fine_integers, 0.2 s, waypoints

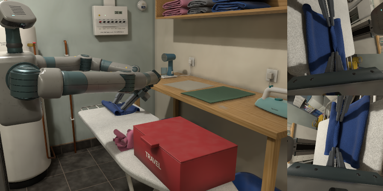R 593 93 907, -68 23 -70, 72 0 -69, 4. L 593 232 906, -68 -26 -69, -71 0 70, 4. Base. Camera 38 -1261 1369, 44 86 -25, 89 -46 -2
59278,9265,90690,-17807,-16156,4935,416,59273,23169,90607,17709,-15870,-4619,365,0,0,0

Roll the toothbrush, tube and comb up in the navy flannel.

59161,9234,90671,-17803,-16153,4939,581,59248,23173,90564,17710,-15875,-4623,0,-4,-7,-3
